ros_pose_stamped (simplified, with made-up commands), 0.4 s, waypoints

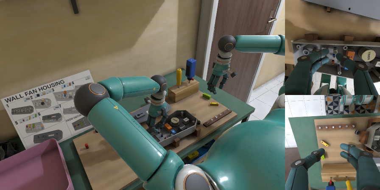R 415 -293 173, 0 1 -100, 0 100 1, 39, tips 0 -29 145, 12 28 147, -12 28 147. L 436 63 100, -1 3 -100, 7 -100 -3, 17, tips 0 17 146, 12 -17 147, -12 -16 146. Base. Camera -51 397 736, 70 -38 -60, -53 -85 -7
right_pose: {position: {x: 0.4153, y: -0.2926, z: 0.1730}, orientation: {x: -0.001, y: 1.000, z: 0.003, w: 0.000}}
right_gripper: {position: 0.0393}
right_thumb: {thumb_x: 0.0000, thumb_y: -0.0286, thumb_z: 0.1453}
right_index: {index_x: 0.0115, index_y: 0.0276, index_z: 0.1468}
right_middle: {middle_x: -0.0115, middle_y: 0.0279, middle_z: 0.1467}
left_pose: {position: {x: 0.4358, y: 0.0634, z: 0.0998}, orientation: {x: -0.999, y: -0.038, z: 0.005, w: 0.015}}
left_gripper: {position: 0.0166}
left_thumb: {thumb_x: 0.0000, thumb_y: 0.0175, thumb_z: 0.1459}
left_index: {index_x: 0.0115, index_y: -0.0166, index_z: 0.1467}
left_middle: {middle_x: -0.0115, middle_y: -0.0159, middle_z: 0.1464}
base: {forward: 0.0000, left: 0.0000, turn_left: 0.000}

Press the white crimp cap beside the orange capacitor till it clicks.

right_pose: {position: {x: 0.4155, y: -0.2923, z: 0.1729}, orientation: {x: -0.001, y: 1.000, z: 0.003, w: 0.000}}
right_gripper: {position: 0.0394}
right_thumb: {thumb_x: 0.0000, thumb_y: -0.0280, thumb_z: 0.1453}
right_index: {index_x: 0.0115, index_y: 0.0270, index_z: 0.1467}
right_middle: {middle_x: -0.0115, middle_y: 0.0280, middle_z: 0.1466}
left_pose: {position: {x: 0.4373, y: 0.0744, z: 0.0968}, orientation: {x: -0.996, y: -0.086, z: 0.002, w: 0.002}}
left_gripper: {position: 0.0164}
left_thumb: {thumb_x: 0.0000, thumb_y: 0.0168, thumb_z: 0.1459}
left_index: {index_x: 0.0115, index_y: -0.0163, index_z: 0.1466}
left_middle: {middle_x: -0.0115, middle_y: -0.0154, middle_z: 0.1463}
base: {forward: -0.0002, left: -0.0001, turn_left: 0.000}
